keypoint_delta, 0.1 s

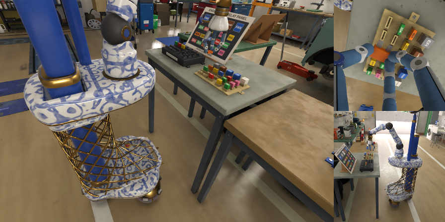R 242 255 807, -1 100 0, 90 1 43, 15, tips 0 -36 146, 6 3 146, -4 3 146. Base. Camera 1254, 4 63 77, 100 -7 0

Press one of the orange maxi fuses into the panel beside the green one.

R524500524487500492514501508t500528489i467482469m531482469
